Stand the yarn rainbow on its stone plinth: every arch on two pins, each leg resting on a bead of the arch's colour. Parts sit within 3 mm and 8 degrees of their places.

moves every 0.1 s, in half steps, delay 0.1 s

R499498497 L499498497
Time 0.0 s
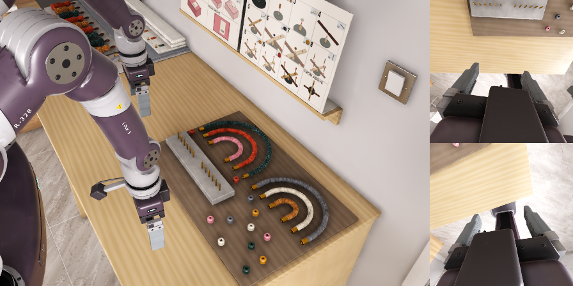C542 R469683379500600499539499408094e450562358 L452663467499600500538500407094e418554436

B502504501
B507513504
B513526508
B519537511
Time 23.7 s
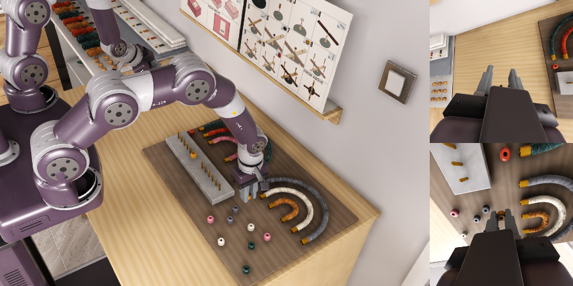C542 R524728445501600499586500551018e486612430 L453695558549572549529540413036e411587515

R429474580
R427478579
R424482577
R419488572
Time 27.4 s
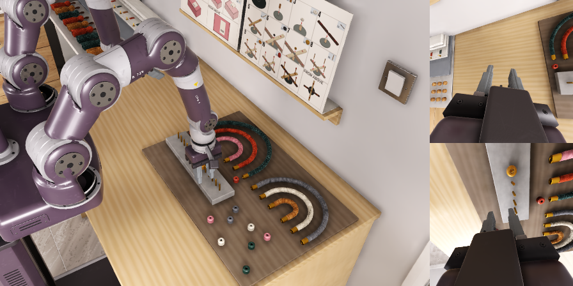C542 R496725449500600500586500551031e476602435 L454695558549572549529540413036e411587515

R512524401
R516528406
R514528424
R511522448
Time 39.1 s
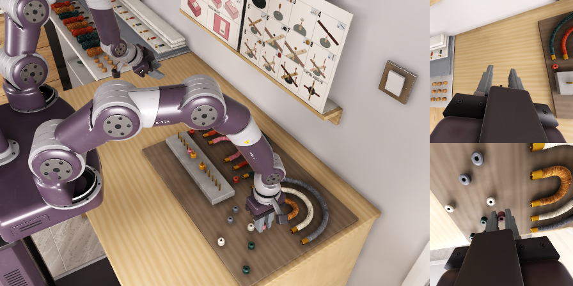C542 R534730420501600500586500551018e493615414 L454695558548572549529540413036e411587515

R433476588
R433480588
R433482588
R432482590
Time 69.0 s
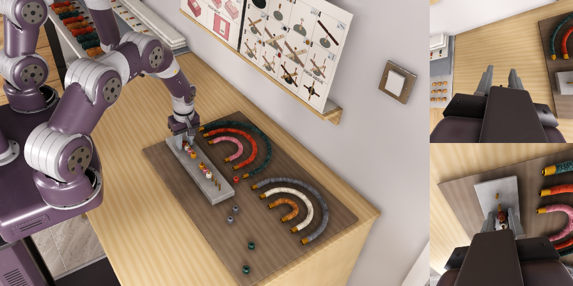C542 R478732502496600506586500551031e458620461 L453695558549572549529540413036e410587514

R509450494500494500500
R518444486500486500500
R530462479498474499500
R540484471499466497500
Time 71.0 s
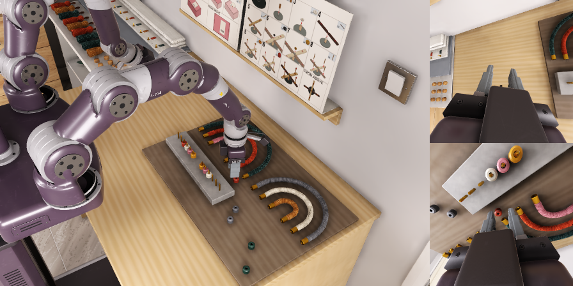C542 R519732467500600500485500599031e482622441 L454695558549572549529540413036e410587514

R503502492
R499498497500498500500
hold
R498498499
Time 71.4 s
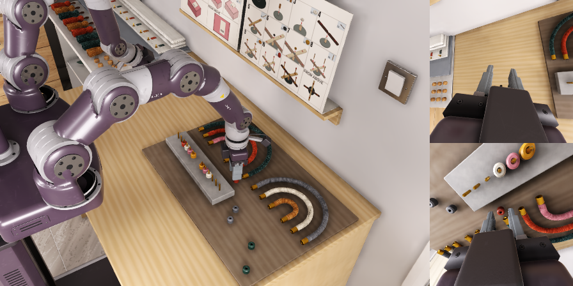C542 R520732467500600500481500598031e483622441 L453695558549572549529540413036e410587514

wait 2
R502512497
R506528494
R504534493
R500530496
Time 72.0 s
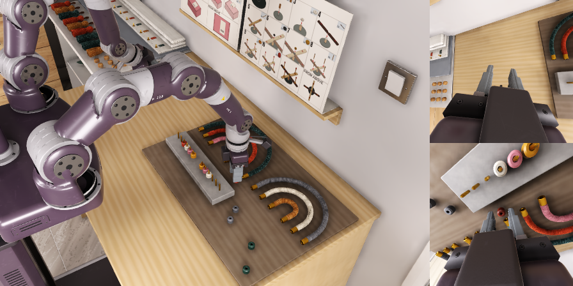C542 R521736466500600500481500598031e484626441 L453695558549572549529540413036e410587514

R498518499
hold
R498498499
R499498497500500500482
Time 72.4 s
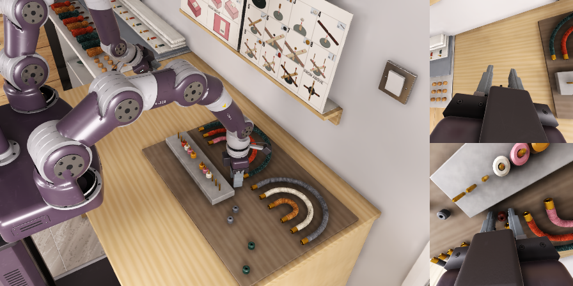C542 R521740466500600500481500598031e484628441 L453695558549572549529540413036e410587514

hold
R498498499
hold
hold
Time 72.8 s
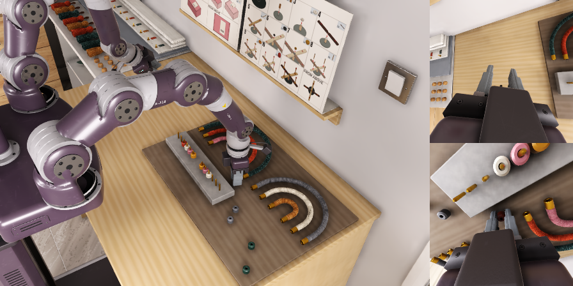C542 R521740466500600500481500598018e484628441 L453695558549572549529540413036e410587514

R498498499500500500494
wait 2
R499484497
R498468499501502498500
R494454499500510500500
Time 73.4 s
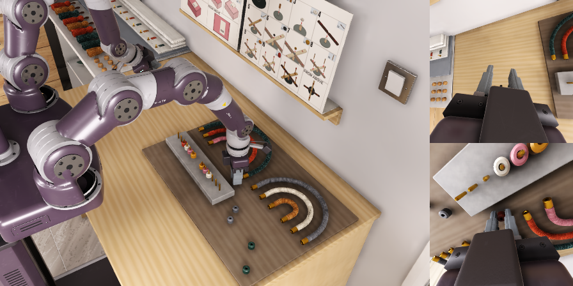C542 R521737466501600500482500598018e484625441 L454695558549572549529540413036e410587514

R489452495499520502500
R487462494500528500500
R484474495500534500500
R482480496500536500500
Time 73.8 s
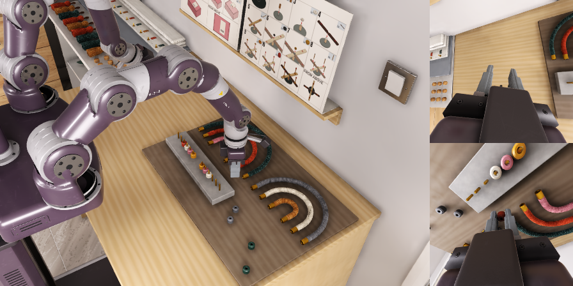C542 R518729465501600500502500600018e481618440 L453695558549572549529540413036e410587514

R478482493500536500500
R478482493500536500500
R478482493502536501500
R476484492501536503500
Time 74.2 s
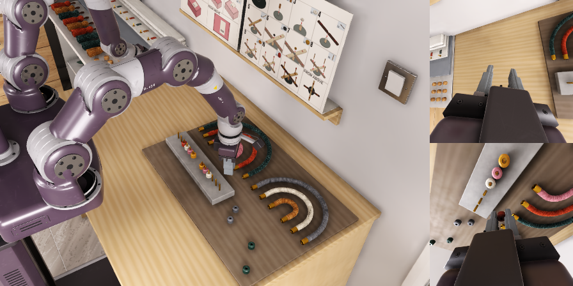C542 R514725464501600500529500596018e479612439 L453695558549572549529540413036e410587514

R475486491499536502500
R476488492500536500500
R476488492500536500500
R476492492499534502500
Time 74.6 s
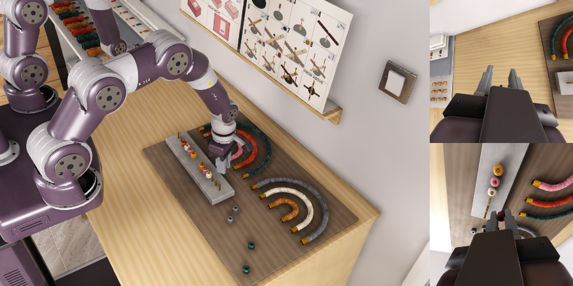C542 R509723463501600500554500584018e476608439 L453695558549572549529540413036e410587514

R478492493500534500500
R480494494500536500500
R481494493500536500500
R484496495500534500500
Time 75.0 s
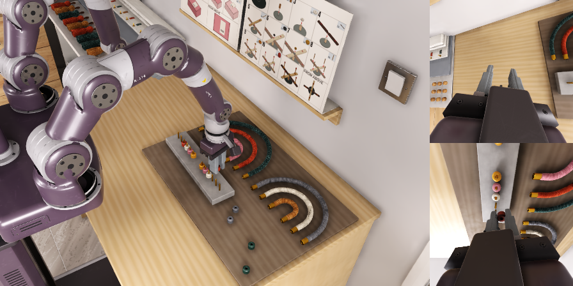C542 R504721462501600499574500567018e474606438 L453695558549572549529540413036e410587514

R486496496502530501500
R490498496502524501500
R493498496500516500500
hold
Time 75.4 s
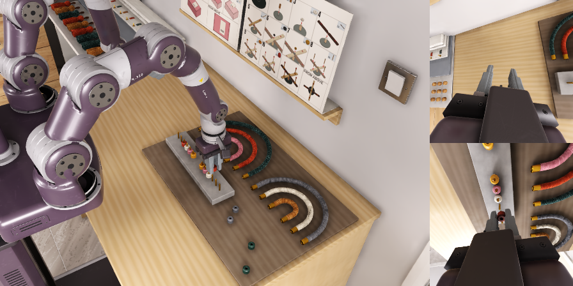C542 R502721461500600500585500552018e473605438 L453695558549572549529540413036e410587514

hold
hold
R497510498
R494520499
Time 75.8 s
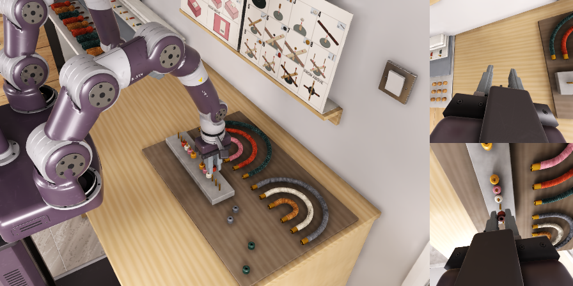C542 R502722461500600500586500552018e473605439 L453695558549572549529540413036e410587514

R496524500
R497524498
R498526499
R499530497
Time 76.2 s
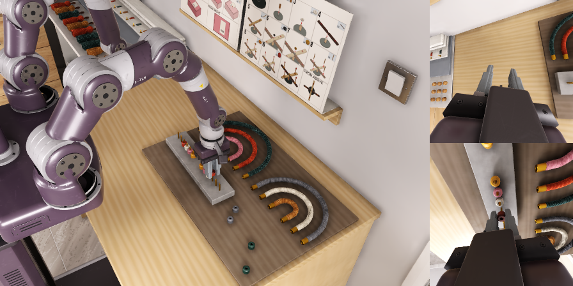C542 R501728461500600499586500552018e475610440 L453695558549572549529540413036e410587514

R499530497
R499526497
R498514499
hold
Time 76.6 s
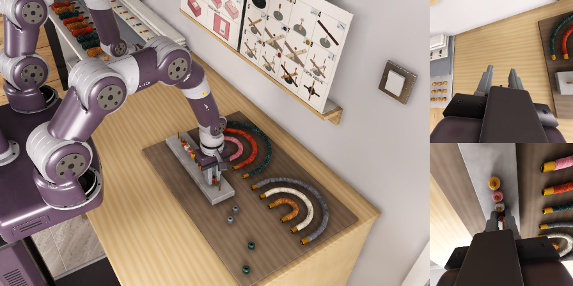C542 R502734461500600500586500552018e476614441 L454695558549572549529540413036e410587514

hold
hold
hold
R499498497500500500513
hold
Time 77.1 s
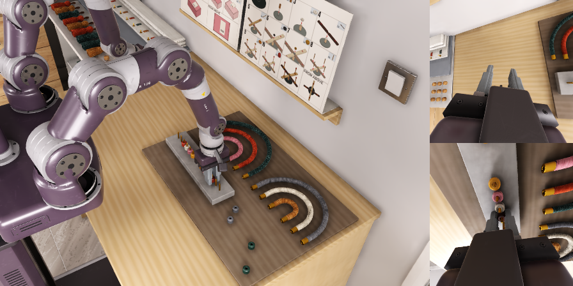C542 R501734461500600500586500552031e476614441 L453695558549572549529540413036e410587514

hold
hold
R498490499
R500476500
R505460489
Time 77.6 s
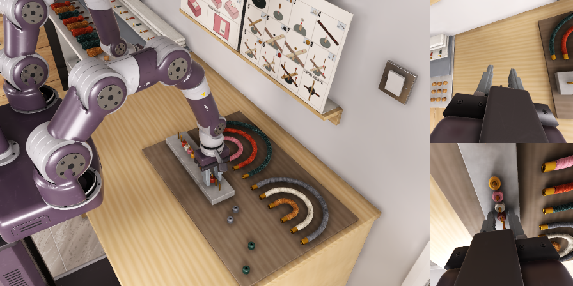C542 R501732461500600500586500552031e476612441 L454695558549572549529540413036e410587514

R515448469
R531458444
R544484422
R551512414
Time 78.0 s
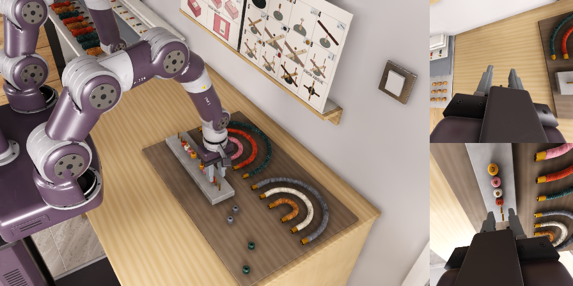C542 R506724453501600500586500552031e478606432 L453695558549572549529540413036e410587514

R554532418
R545538436
R529534461
R514522481
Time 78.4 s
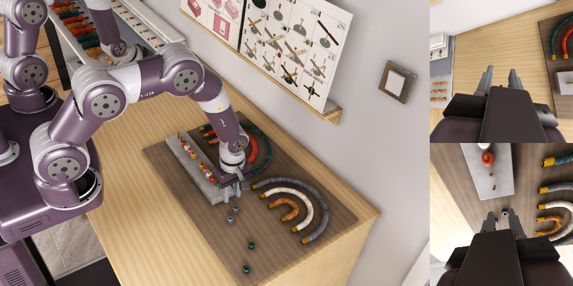C542 R517730438500600500586500552031e486613424 L454695558549572549529540413036e410587514

R505510492
hold
hold
hold
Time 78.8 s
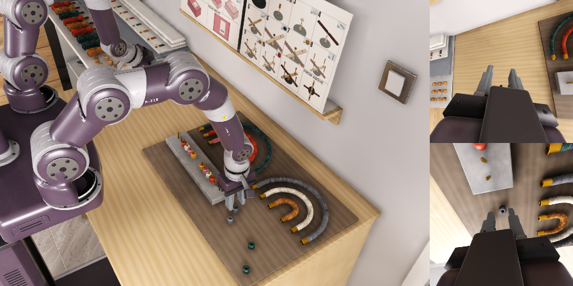C542 R518732436500600500586500552031e487614424 L454695558549572549529540413036e410587514

hold
R497498501
hold
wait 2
R502512501
